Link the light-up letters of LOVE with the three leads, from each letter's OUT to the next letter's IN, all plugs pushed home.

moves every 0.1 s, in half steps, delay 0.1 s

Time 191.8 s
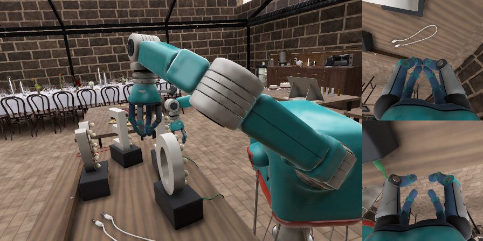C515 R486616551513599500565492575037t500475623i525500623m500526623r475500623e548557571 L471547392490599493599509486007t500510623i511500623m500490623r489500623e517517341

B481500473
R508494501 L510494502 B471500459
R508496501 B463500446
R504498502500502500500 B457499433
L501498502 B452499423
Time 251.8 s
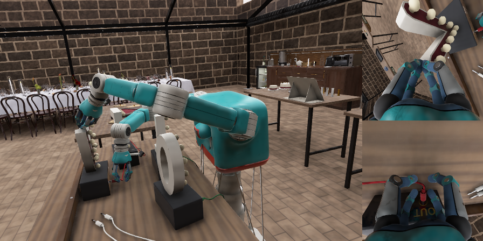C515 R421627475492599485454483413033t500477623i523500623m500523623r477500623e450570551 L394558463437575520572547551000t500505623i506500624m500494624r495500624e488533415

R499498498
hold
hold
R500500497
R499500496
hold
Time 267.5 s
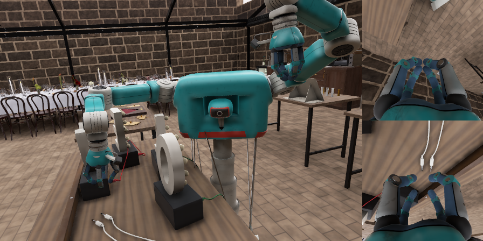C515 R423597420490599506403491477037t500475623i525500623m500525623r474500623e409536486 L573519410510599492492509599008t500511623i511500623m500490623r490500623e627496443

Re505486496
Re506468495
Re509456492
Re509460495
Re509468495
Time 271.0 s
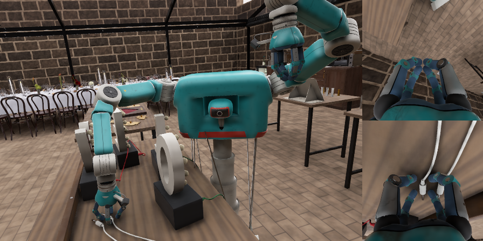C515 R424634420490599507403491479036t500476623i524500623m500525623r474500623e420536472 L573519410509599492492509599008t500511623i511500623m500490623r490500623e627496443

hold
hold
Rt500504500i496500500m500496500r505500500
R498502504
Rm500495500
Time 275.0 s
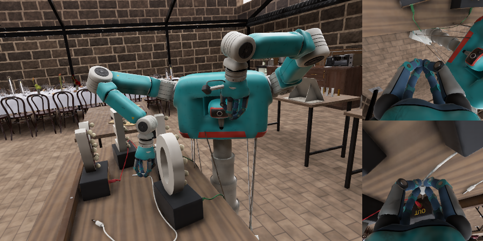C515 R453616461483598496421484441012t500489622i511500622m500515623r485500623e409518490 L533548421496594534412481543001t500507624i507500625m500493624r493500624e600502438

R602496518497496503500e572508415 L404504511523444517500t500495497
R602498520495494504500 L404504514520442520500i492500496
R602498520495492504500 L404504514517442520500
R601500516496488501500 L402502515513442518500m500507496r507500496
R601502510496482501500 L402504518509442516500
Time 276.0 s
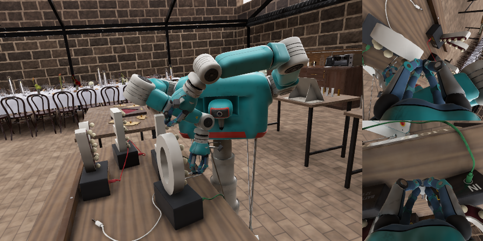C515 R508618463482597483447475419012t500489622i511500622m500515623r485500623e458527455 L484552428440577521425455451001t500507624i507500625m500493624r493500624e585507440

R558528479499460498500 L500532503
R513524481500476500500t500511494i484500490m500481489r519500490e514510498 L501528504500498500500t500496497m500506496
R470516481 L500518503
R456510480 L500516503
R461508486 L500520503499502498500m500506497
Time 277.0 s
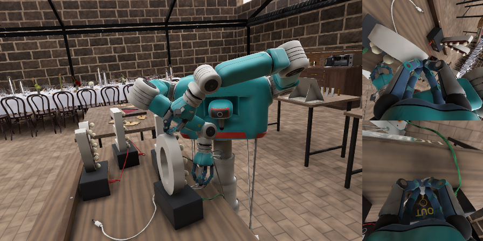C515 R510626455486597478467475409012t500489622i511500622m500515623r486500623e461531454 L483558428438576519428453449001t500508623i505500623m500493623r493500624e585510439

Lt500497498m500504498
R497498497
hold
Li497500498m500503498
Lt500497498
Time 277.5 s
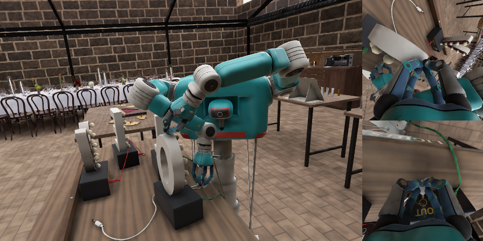C515 R510626454486597478467475409012t500489622i511500622m500515623r486500623e460531454 L483558428438576519428453449002t500508623i505500623m500493622r493500624e585510439

hold
hold
Li497500499m500502499r505500497
L501518502i498500499
L501516502
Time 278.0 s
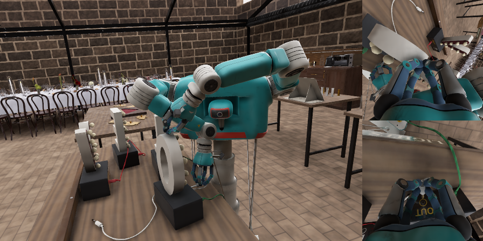C515 R510626454486597478467475409012t500489622i511500622m500515623r486500623e460531454 L483558428438576519428453449002t500508623i506500622m500493622r493500624e585510439

L501514502m500502499
Li498500499
Lt500498498m500501499
hold
Li499500499
hold
hold
hold
hold
hold
hold
Li499500500
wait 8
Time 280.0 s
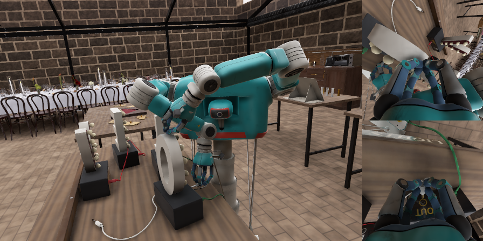C515 R510626454486597478467475409012t500489622i511500622m500515623r486500623e460531454 L483559428438576519427454449002t500508622i506500621m500493621r493500623e584510439

hold
Lt500498499
hold
hold
hold
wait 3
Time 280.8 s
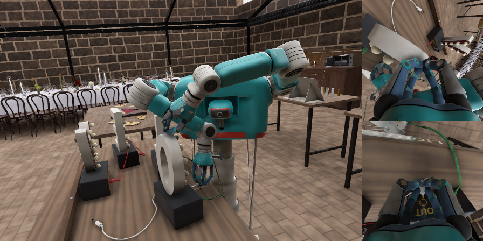C515 R510626454486597478467475409012t500489622i511500622m500515623r486500623e460531454 L483559428438576519427454449002t500508622i506500621m500493621r493500623e584510439

hold
hold
hold
Lr504500498
hold
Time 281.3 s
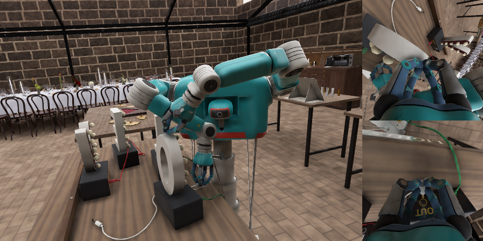C515 R510626454486597478467475409012t500489622i511500622m500515623r486500623e460531454 L483559428438576519427454449002t500508622i506500621m500493621r493500623e584510439

hold
hold
hold
hold
hold
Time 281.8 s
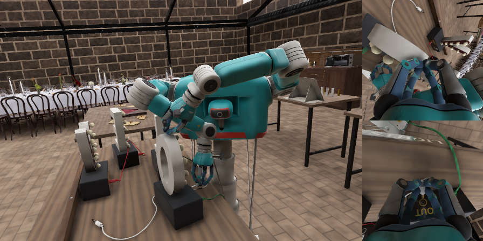C515 R510626454486597478467475409012t500489622i511500622m500515623r486500623e460531454 L483559428438576519427454449002t500508622i506500621m500493621r493500623e584510439

hold
hold
hold
hold
hold
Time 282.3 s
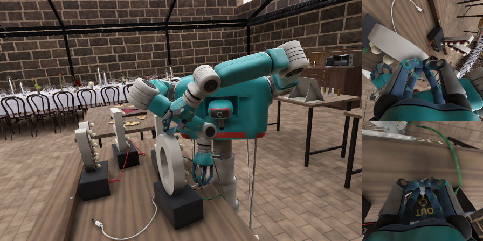C515 R510626454486597478467475409012t500489622i511500622m500515623r486500623e460531454 L483559428438576519427454449002t500508622i506500621m500493621r493500623e584510439

Lt500499499
hold
hold
Lt500498499
hold
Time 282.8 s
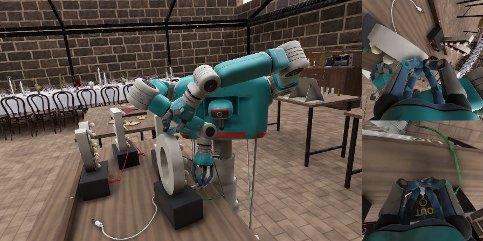C515 R510626454486597478467475409012t500489622i511500622m500515623r486500623e460531454 L483559428438576519427454449003t500509622i506500621m500493621r493500623e584510439

hold
hold
hold
hold
hold
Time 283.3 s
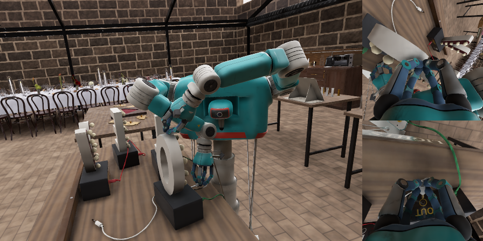C515 R510626454486597478467475409012t500489622i511500622m500515623r486500623e460531454 L483559428438576519427454449003t500509622i506500621m500493621r493500623e584510439

hold
hold
hold
hold
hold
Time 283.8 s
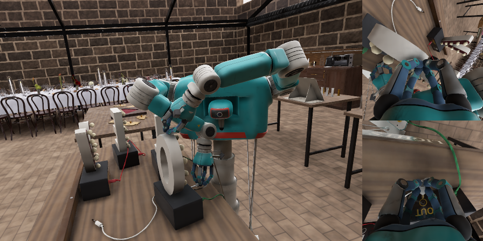C515 R510626454486597478467475409012t500489622i511500622m500515623r486500623e460531454 L483559428438576519427454449003t500509622i506500621m500493621r493500623e584510439

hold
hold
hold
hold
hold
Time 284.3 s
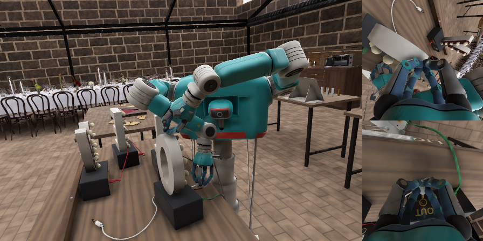C515 R510626454486597478467475409012t500489622i511500622m500515623r486500623e460531454 L483559428438576519427454449003t500509622i506500621m500493621r493500623e584510439

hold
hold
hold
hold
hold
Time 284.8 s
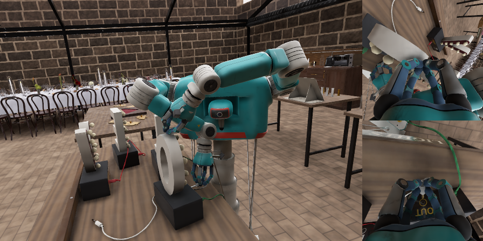C515 R510626454486597478467475409012t500489622i511500622m500515623r486500623e460531454 L483559428438576519427454449003t500509622i506500621m500493621r493500623e584510439

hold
Li498500500
hold
hold
Li498500499
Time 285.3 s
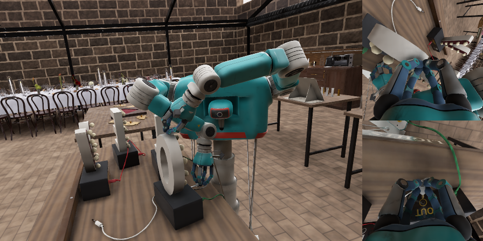C515 R510626454486597478467475409012t500489622i511500622m500515623r486500623e460531454 L483559428438576519427454449003t500509622i506500621m500493621r493500623e584510439

hold
hold
hold
hold
hold
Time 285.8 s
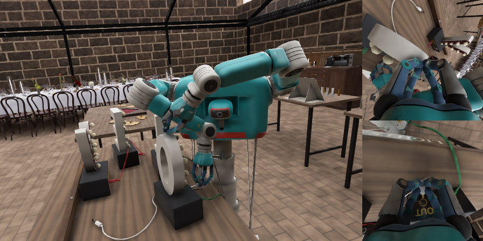C515 R510626454486597478467475409012t500489622i511500622m500515623r486500623e460531454 L483559428438576519427454449003t500509622i506500621m500493621r493500623e584510439

hold
Lr503500498
hold
R499498498
R489498494500498500500
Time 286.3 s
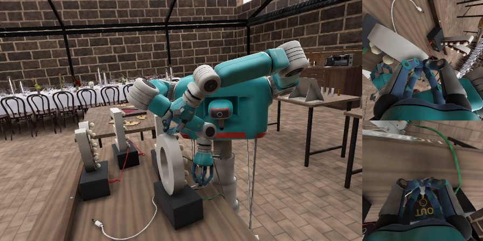C515 R510626454486597478467475409012t500489622i511500622m500515623r486500623e460531454 L483559428438576519427454449003t500509622i506500621m500493621r493500623e584510439

R478498490 Lr504500498
R479498491
R486498493
R489498494
R488498495
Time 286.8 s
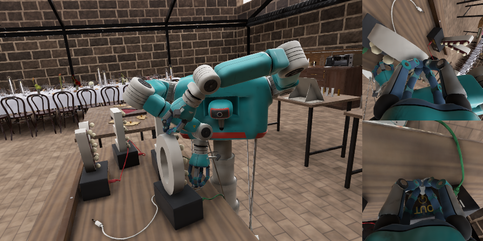C515 R505626452486597478468474409012t500489622i511500622m500515623r486500623e456530455 L483559428438576519427454449002t500509622i506500621m500493621r493500623e584510439

R488498495
R490498495
hold
hold
hold
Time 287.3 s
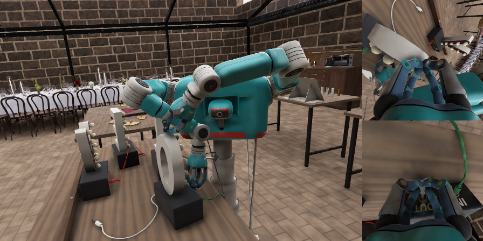C515 R503626451486597478468475409012t500489622i511500622m500515623r486500623e454530455 L483559428438576519427454449002t500509622i506500621m500493621r493500623e584510439

hold
Ri483500490m500480489r520500489
hold
Rt500512493i482500489m500479488r521500488
hold
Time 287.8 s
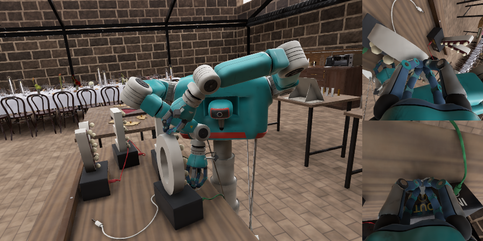C515 R503626451486597478468475409012t500489622i511500622m500515623r486500623e454530455 L483559428438576519427454449002t500509622i506500621m500493621r493500623e584510439

Ri481500488m500478487r522500487
Rt500513493
Rt500513492i480500487m500477486r522500486
Rr523500486
Rt500514492i479500487
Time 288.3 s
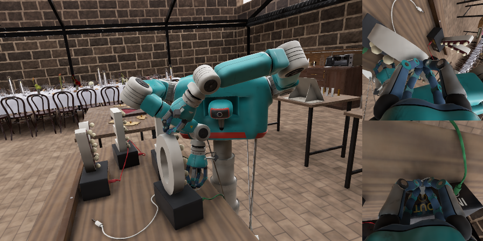C515 R503626451486597478468475409012t500489622i511500622m500514623r486500623e454530455 L483559428438576519427454449002t500509622i506500621m500493621r493500623e584510439

Ri479500486m500476485r524500485
Rt500514491 Lt500497499
hold
hold
Lt500498499
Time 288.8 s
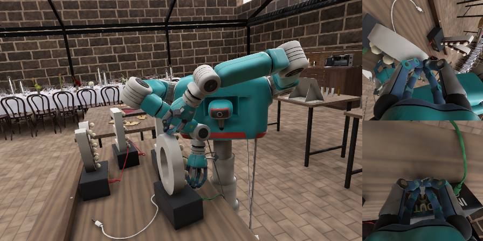C515 R503626451486597478468475409012t500490622i511500622m500515623r486500623e454530455 L483559428438576519427454449002t500508622i506500621m500493621r493500623e584510439

hold
hold
hold
hold
hold
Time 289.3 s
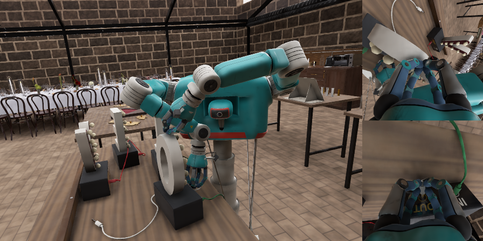C515 R503626451486597478468475409012t500490622i511500622m500515623r486500623e454530455 L483559428438576519427454449002t500508622i506500621m500493621r493500623e584510439

hold
hold
hold
hold
hold
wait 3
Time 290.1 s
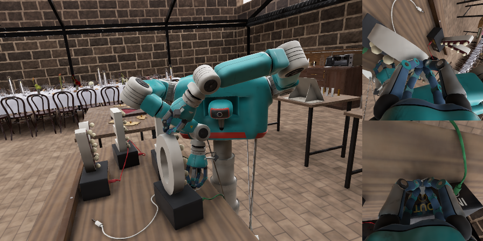C515 R503626451486597478468475409012t500490622i511500622m500515623r486500623e454530455 L483559428438576519427454449002t500508622i506500621m500493621r493500623e584510439

hold
hold
hold
hold
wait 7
R496498498
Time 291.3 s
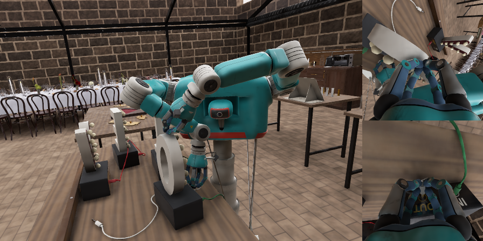C515 R503626451486597478468475409012t500490622i511500622m500515623r486500623e454530455 L483559428438576519427454449002t500508622i506500621m500493621r493500623e584510439

R493498498
R492498497
R492496497
R493498495
R492500494
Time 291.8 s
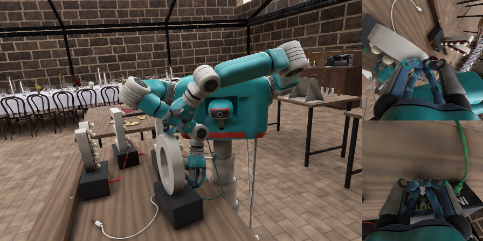C515 R502626450487597478468475409012t500490622i511500622m500514623r486500623e453529456 L483559428438576519427454449002t500508622i506500621m500493621r493500623e584510439

R490500495
R489502496
R493500498
hold
R496496498 Lt500499499
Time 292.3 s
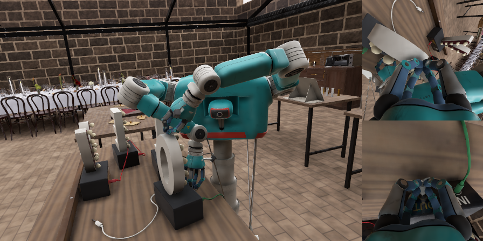C515 R500626449486597478468475409012t500489622i511500622m500514623r486500623e451530456 L483559428438576519427454449002t500508622i506500621m500493621r493500623e584510439

hold
hold
Lt500498499
hold
hold
hold
hold
hold
hold
hold
hold
Lr503500498
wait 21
Lr504500498
hold
hold
hold
hold
hold
hold
hold
hold
hold
hold
hold
Rt500513492i480500487m500477486r523500486
Rt500505496i490500493m500487492r513500492
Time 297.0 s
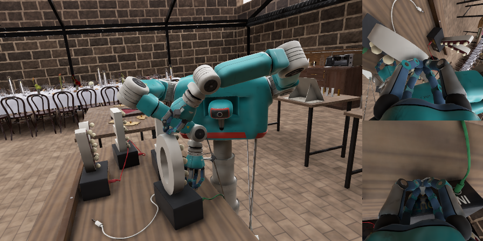C515 R500626449487597478468475409012t500489622i511500622m500515623r486500623e451529456 L483559428438576519427454449002t500509622i506500621m500493621r493500623e584510439

Rt500493500i505500499m500501498r499500498
Rt500488501i512500501m500508500r491500500
R499498498t500487502i513500502m500510501r490500501
Ri511500502m500510501r490500501
Rt500497501m500505501r496500501
Ri507500502m500501500r499500500
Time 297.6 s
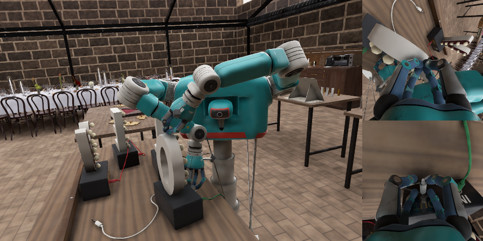C515 R500626449486597478468475409034t500476623i519500622m500524623r476500623e451529456 L483559428438576519427454449002t500509622i506500621m500493621r493500623e584510439

Rt500501500i508500502
Rr501500500
Ri509500503m500499500
Ri509500503
Ri507500502
R501494502
R504490502
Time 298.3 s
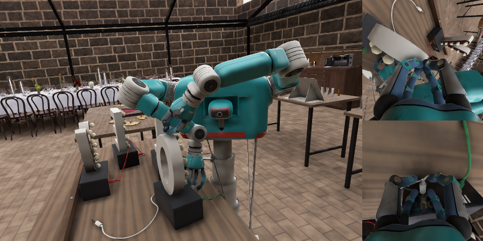C515 R500626449486597478468474409033t500477623i525500624m500523623r477500623e451529456 L483559428438576519427454449002t500509622i506500621m500493621r493500623e584510439

R507488502i504500501
R511488506502500499500i499500500
R516494510503500497500i495500499
R519502510503498495500
R514510507505498490500
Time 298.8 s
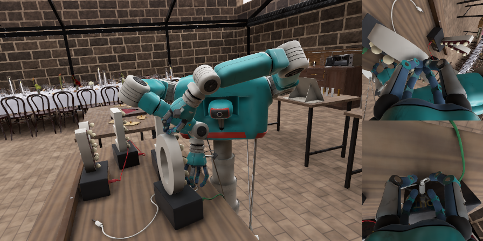C515 R504624451489597479468477408033t500477623i525500624m500523623r477500623e452529456 L483559428438576519427454449002t500509622i506500621m500493621r493500623e584510439

R507512502505498488500
R503510500503498492500e489506502
R500506500502498496500
R500502500
hold
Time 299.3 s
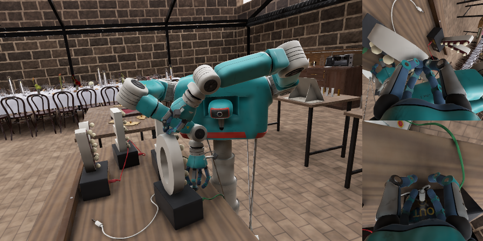C515 R505627451495598482468481407033t500477623i524500624m500523623r477500623e450531456 L483559428438576519427454449002t500509622i506500621m500493621r493500623e584510439

hold
hold
hold
hold
hold
hold
hold
hold
hold
hold
hold
Lt500497499
hold
hold
Lt500498499
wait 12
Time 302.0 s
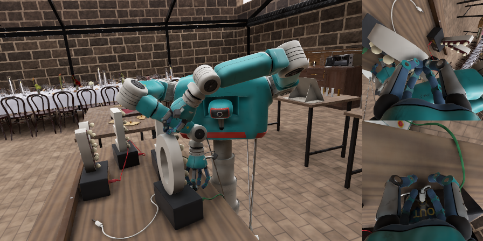C515 R505627451495598482468481407033t500477623i524500624m500523623r477500623e450531456 L483559428438576519427454449002t500508622i506500621m500493621r493500623e584510439

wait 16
Rm500498500r502500500
Rm500488500r512500500
Rm500488500r512500500
Rm500489500r511500500
hold
Rr505500499
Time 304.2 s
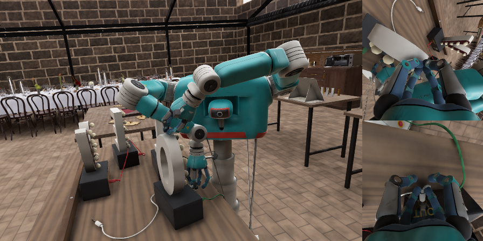C515 R505627451495598482468481407023t500477623i524500624m500513624r487500624e450531456 L483559428438576519427454449002t500508622i506500621m500493621r493500623e584510439

Rr507500498
Rm500496498r510500496 Lt500499499
Rm500494497r511500495
Rm500491496r513500494
Rm500489495r513500492 Lt500498499
Rm500488494r514500491
Rm500486493
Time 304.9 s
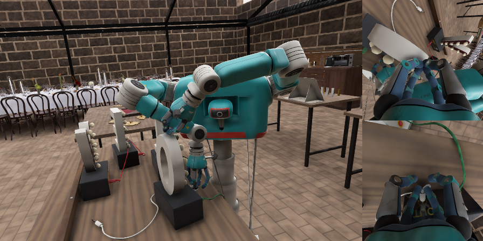C515 R504627451495598482468481407022t500477623i524500624m500512624r489500624e450531456 L483559428438576519427454449003t500509622i506500621m500493621r493500623e584510439

Rm500485493r514500491
Rm500484492r514500491
hold
hold
hold
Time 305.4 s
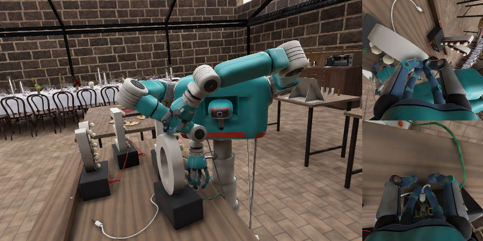C515 R504627451495598482468481407021t500477623i524500624m500511624r489500623e450531456 L483559428438576519427454449003t500509622i506500621m500493621r493500623e584510439

R497496500
R495496497
R492496494
R489498494500500500500m500499499r501500501
R486498493
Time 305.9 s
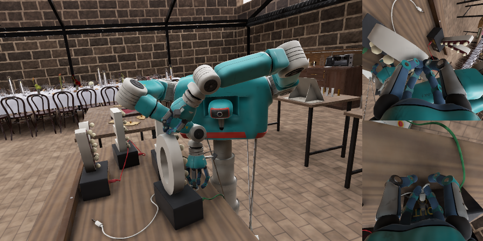C515 R504627451496598482468482407020t500477623i524500624m500510624r490500623e449531457 L483559428438576519427454449002t500509622i506500621m500493621r493500623e584510439

R485498492r501500502
R484498490m500497498r502500501
R484500490m500496498r503500500
R481500490m500496498r503500498
R478498490
